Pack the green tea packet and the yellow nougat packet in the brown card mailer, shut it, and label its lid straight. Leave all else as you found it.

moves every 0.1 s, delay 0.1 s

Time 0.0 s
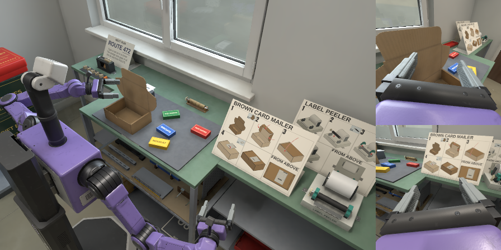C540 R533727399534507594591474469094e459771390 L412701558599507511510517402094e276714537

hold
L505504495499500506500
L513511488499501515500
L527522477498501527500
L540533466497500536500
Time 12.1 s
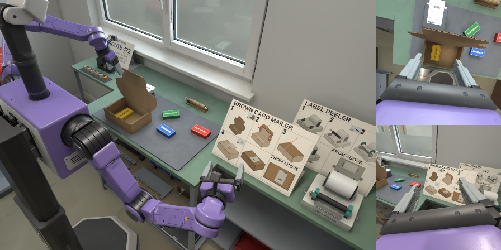C540 R533671399534507594591474469094e460715389 L409680567522594526577500437074e316608543

hold
hold
hold
hold
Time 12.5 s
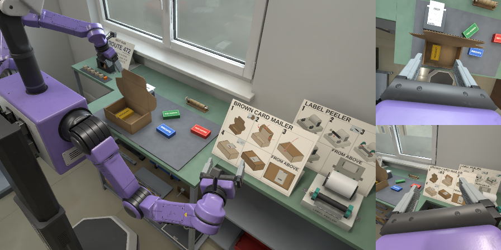C540 R533667399534507594591474469094e459711390 L409676567522594526577500437074e316604543

hold
R500499500 B504500493
B511500478
R501500500 B520499460
R503501500 L504501502 B527499444
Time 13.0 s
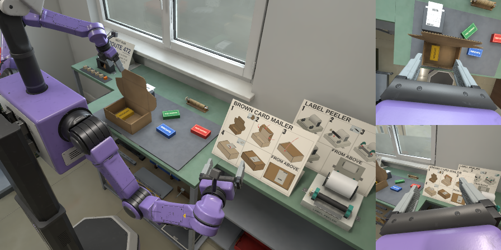C540 R533667397536507593591474467094e459710389 L412676567523594526576500435074e320604546

L505501501 B533498434
R502501499 B535498430
R500500498 B534498431
B530498439
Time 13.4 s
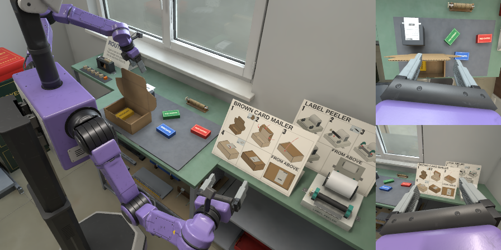C540 R533667377551507585584474452094e458710382 L444676566526594522564500423074e348604561

B525499451
R498499500 B516499468
R499499501
R499498502 L496499501
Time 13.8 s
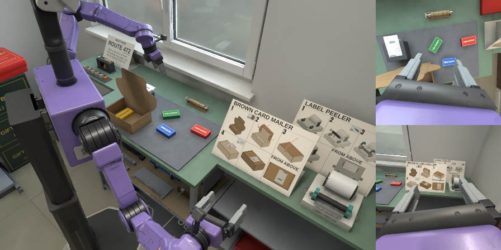C540 R530667361563507577576474441094e457710377 L469676561529594518552500415074e373603569

hold
hold
hold
R502501501
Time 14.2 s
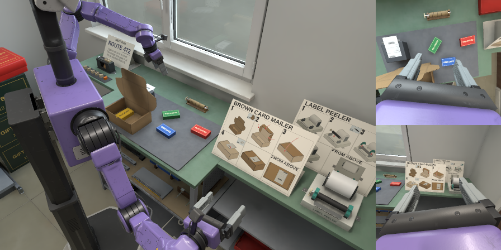C540 R529667361563507577576474440094e457710377 L468676561530594518552500414074e373604570

hold
hold
L499501500
L502509502499501499500
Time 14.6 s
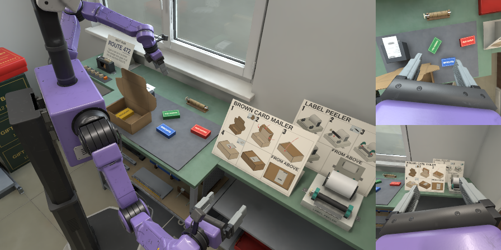C540 R530667361563507577576474440094e457710377 L469676561529594518552500414074e373604570

L506520504498503497500
L510537507497505495500
L512553510497507493500
L513567512497509495500
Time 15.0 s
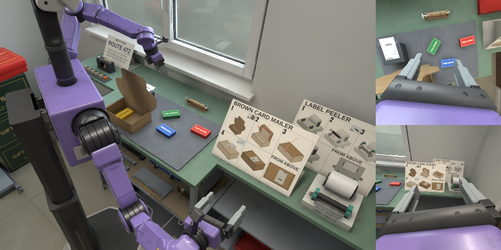C540 R530667361563507577576474440094e457710377 L470680562532594516550498413074e374606571

L514576513497511498500
L514580512497513504500
L513583512498514510500
L511584512498515518500
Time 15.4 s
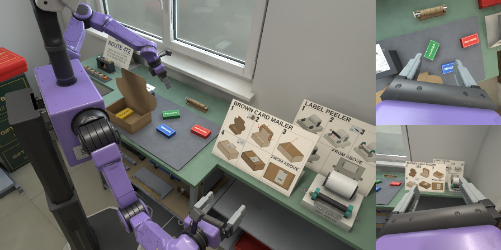C540 R530667361563507577576474440094e457710377 L474701566535593509541493409074e380615576

L509583512498515523500
L508581511498514526500
L506576508497513525500
L504564504497510520500
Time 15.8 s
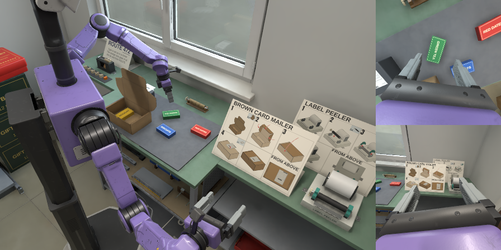C540 R530667361563507577576474440094e457710377 L477726570516599503528499404074e398627576

L501550501497507514500
L500531500498504508500
hold
L500506500
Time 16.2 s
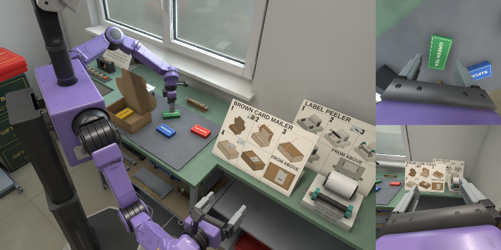C540 R530667361563507577576474440094e457710377 L478743571498600500519500402074e411640571

L500502500
hold
hold
L499511500
